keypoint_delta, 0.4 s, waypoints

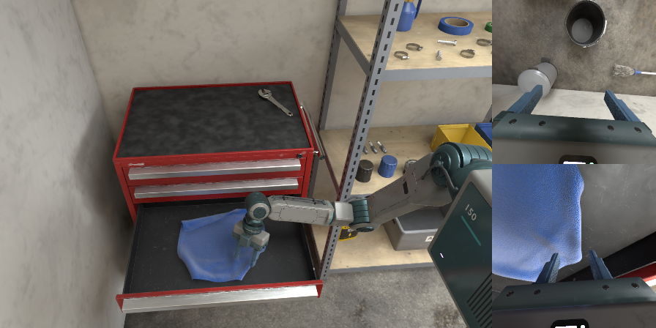R -5 1056 687, -18 94 -29, 85 0 -53, 51. L -117 909 89, 0 100 0, 8 0 -100, 110. Camera 1779, 0 68 74, 100 0 0

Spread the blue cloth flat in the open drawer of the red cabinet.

R514538510502501497504501500 L500500500500499501500499501
